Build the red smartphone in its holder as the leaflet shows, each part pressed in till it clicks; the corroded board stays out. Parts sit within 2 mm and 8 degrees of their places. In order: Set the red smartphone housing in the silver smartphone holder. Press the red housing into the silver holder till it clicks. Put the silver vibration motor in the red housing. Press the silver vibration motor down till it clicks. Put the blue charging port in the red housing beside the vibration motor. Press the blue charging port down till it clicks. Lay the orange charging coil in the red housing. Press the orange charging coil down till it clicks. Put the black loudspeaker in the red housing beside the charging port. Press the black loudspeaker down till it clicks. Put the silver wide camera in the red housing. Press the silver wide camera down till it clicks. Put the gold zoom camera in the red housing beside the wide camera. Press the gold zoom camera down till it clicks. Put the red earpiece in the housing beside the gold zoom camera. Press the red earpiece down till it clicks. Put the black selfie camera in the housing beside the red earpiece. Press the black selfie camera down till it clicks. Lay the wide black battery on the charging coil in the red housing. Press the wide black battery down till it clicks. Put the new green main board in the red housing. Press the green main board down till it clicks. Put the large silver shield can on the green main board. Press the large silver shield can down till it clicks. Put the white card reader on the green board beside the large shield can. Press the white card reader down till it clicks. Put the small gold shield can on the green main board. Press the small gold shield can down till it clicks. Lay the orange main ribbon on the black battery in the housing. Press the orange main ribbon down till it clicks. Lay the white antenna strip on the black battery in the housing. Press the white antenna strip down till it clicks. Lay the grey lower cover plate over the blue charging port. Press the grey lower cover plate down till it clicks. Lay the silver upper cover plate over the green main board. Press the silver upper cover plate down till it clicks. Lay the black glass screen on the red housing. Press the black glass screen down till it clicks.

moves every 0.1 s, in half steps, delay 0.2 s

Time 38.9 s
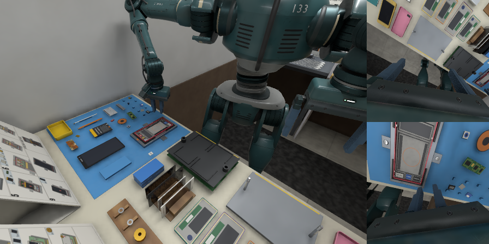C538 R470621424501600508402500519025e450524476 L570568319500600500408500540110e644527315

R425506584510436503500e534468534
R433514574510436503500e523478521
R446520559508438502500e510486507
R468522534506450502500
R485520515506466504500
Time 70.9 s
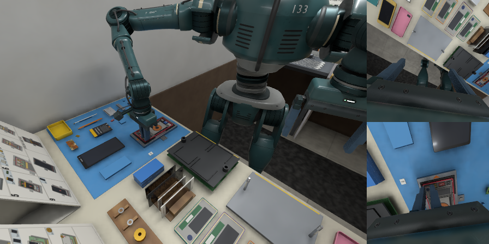C538 R463627383500600500428500569012e440533443 L570568319500600500408500540110e644527315

R500502502
R500506502
R498506500
R498504500
R500502500
R500500500500500500505
hold
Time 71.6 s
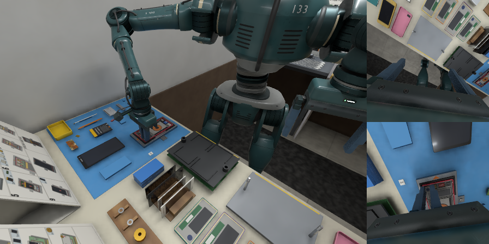C538 R463628383500600500428500569012e440534443 L570568319500600500408500540110e644527315

R500500500
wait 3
R500498500
R500496500
R498496502
R498498506
R498500506
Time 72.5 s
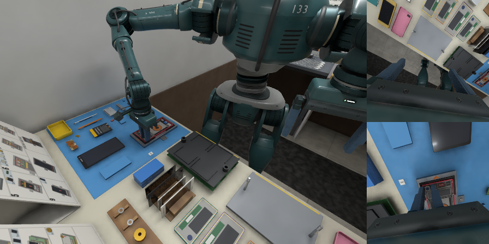C538 R463627383500600500428500569017e440533443 L570568319500600500408500540110e644527315

R498500506
R498500504
hold
R500502500500500500483
hold
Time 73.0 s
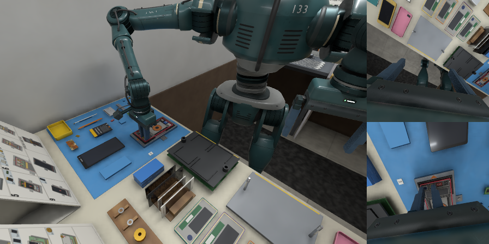C538 R463627384500600500428500569017e440533444 L570568319500600500408500540110e644527315

R500500500
hold
hold
hold
R500502500
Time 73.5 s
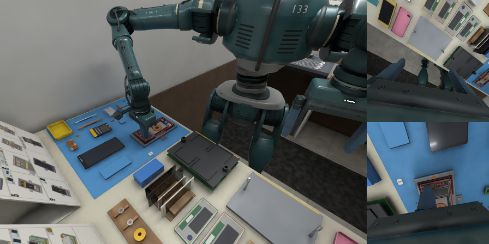C538 R463627384500600500428500569000e440533444 L570568319500600500408500540110e644527315

R500506500
R500508500
R498512500
R498520500
R498524500
R500528500
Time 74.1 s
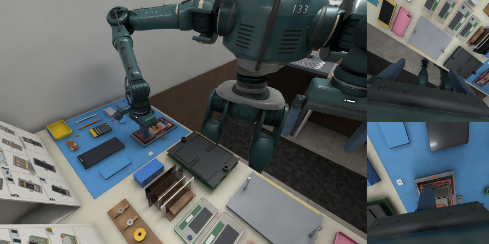C538 R463628384500600500428500569000e440533444 L570568319499600500408500540110e644527315

hold
hold
R500508500
R500488500502498498500
R500476504504496496500
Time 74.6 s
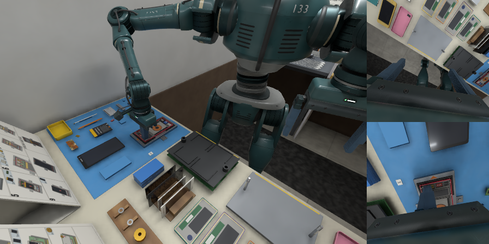C538 R463628384499600500428500569000e440534444 L571568320499600500408500540110e644527315

R497470514508496493521
R488476539515494485500
R474482567521490481500
R462488592523488479500
R457492610525488480500
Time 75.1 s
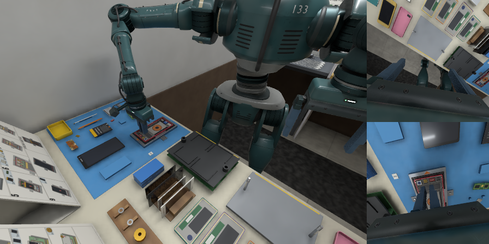C538 R460623390507599509425499566014e440531448 L570568319500600500408500540110e644527315

R453498619525488480500
R451498617525488482500
R451498617527488482500
R451498619527488482500
R451498615527488484500
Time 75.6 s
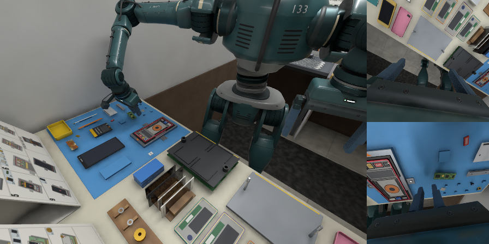C538 R448621421523591534418500557021e444528462 L570568319500600500408500540110e644527315

R451496615527488484500
R449498617529488484500
R449500615529488486500
R456506599529488486500
R465514576527488488500
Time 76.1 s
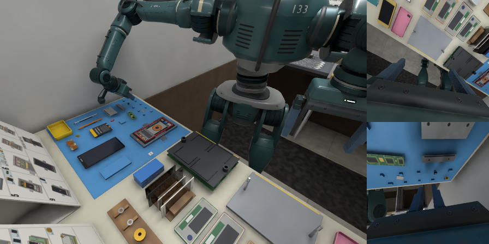C538 R434620453532575558412500548021e445527467 L570568319500600500408500540110e644527315

R479518547521490491500
R491518521514492495500
R496512508508496498500
hold
R500502500500500500500
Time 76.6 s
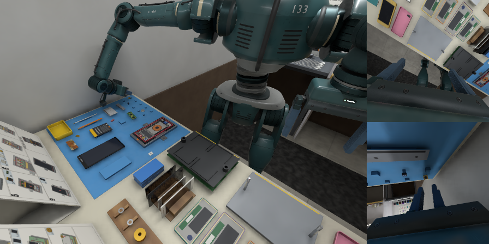C538 R427624468533559574409500541021e443531460 L570568319500600500408500540110e644527315

hold
hold
R500510500
R502520500498498502500e495502486
R502524500496496502500
R500522498494498502500
